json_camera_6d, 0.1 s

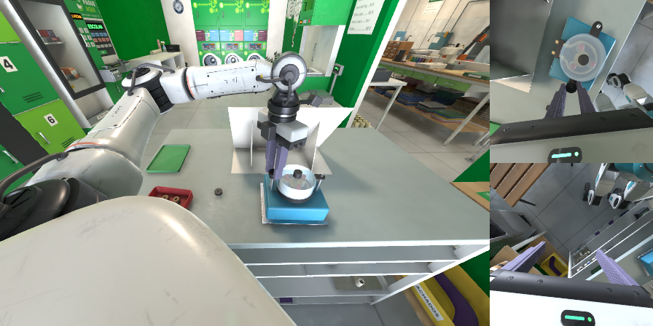R 466 215 28, 0 78 63, -67 -47 58, 128. L 84 24 477, 0 78 63, 49 55 -68, 27. Base. Head 48 39. Camera 1323, 0 -78 -63
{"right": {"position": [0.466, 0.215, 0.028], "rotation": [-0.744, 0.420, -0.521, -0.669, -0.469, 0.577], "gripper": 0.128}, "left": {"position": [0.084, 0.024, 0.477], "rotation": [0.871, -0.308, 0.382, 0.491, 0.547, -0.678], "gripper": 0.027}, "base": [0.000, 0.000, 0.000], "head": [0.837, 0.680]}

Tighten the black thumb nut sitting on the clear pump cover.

{"right": {"position": [0.466, 0.215, 0.028], "rotation": [-0.744, 0.420, -0.521, -0.669, -0.469, 0.577], "gripper": 0.128}, "left": {"position": [0.084, 0.024, 0.477], "rotation": [0.999, -0.026, 0.033, 0.042, 0.627, -0.778], "gripper": 0.018}, "base": [0.000, 0.000, 0.000], "head": [0.836, 0.680]}
